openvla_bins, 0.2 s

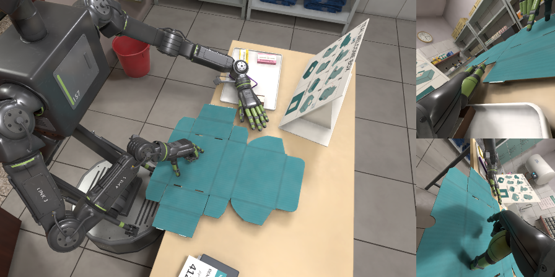R -63 82 1071, 37 64 68, 69 -67 26, 71, tips 17 -12 123, 16 105 124, 6 44 75, -10 40 66, -21 39 60. L 157 -60 1239, 10 89 45, -26 -41 87, 29, tips 55 -104 74, 27 -143 96, 5 -153 102, -17 -145 97, -40 -121 88. Base. Camera 1759, 0 -55 -83

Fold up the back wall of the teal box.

128 128 128 128 128 128 183 127 128 127 128 128 128 128 128 128 128 128 128 128 128 128 128 128 128 128 128 128 78 128 128 128 128 128 128 128 128 128 128 128 128 128 128 128 128 128 128
